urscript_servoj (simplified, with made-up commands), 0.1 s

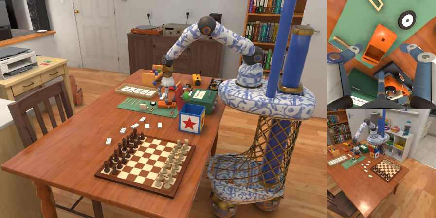R joints -32 53 -30 95 37 41 60, 548 91 68, 0 0 -100, 24 -97 1, 95, tips 0 -56 146, 48 28 146, -48 28 147. Torso joints 556. Base. Camera 59 1514 760, 30 -84 -46, -94 -34 0
servoj([-0.5584, 0.9302, -0.5205, 1.6666, 0.6406, 0.7201, 1.0502])
rq_move(84)
set_thumb([0.000, -0.056, 0.146])
set_index([0.048, 0.028, 0.146])
set_middle([-0.048, 0.028, 0.147])
set_torso([0.556])
set_base([0.000, 0.000, 0.0000])

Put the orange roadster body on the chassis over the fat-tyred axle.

servoj([-0.5513, 0.9380, -0.5117, 1.6691, 0.6476, 0.7057, 1.0417])
